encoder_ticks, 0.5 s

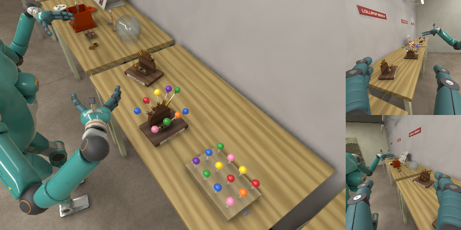R joints 26 54 34 103 133 -86 46, 406 -309 1144, 22 97 -7, 97 -22 -3, 126, tips 0 -75 146, 12 74 147, -12 74 147. L joints 12 40 48 129 -62 76 -132, 361 296 1118, 53 -85 -7, -84 -51 -17, 126, tips 0 75 145, 12 -74 147, -12 -74 147. Torso joints 449. Base. Camera 400 -935 1690, 28 59 -76, 90 -43 0
2348,2659,2430,3225,3560,1073,2569,126,0,-75,146,12,74,147,-12,74,147,2179,2502,2598,3512,1340,2910,541,126,0,75,145,12,-74,147,-12,-74,147,449,0,0,2048

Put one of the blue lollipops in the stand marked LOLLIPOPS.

2362,2662,2424,3209,3520,1076,2577,126,0,-75,146,12,74,147,-12,74,147,2180,2502,2596,3511,1340,2910,541,126,0,75,145,12,-74,147,-12,-74,147,449,0,0,2048
